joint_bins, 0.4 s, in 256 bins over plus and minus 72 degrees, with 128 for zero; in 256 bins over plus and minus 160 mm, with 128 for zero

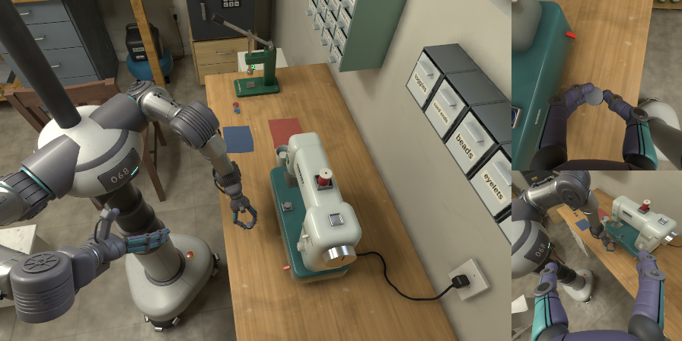R joints 144 29 39 63 12 -91 11, 348 -104 502, -17 80 -57, 98 18 -3, 83, tips 0 -50 96, 8 49 97, -8 49 97. L joints 115 -11 -10 114 147 -41 -88, 378 153 113, 56 -23 -80, -59 -78 -19, 11, tips 0 11 95, 8 -8 96, -8 -14 97. Torso joints 364. Camera 647 -192 997, -34 48 -81, 82 58 0

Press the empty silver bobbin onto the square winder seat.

128 128 128 127 128 127 128 255 128 128 128 128 128 128 128 128 128 159 137 137 125 119 160 143 0 128 128 128 128 128 128 128 128 128 127
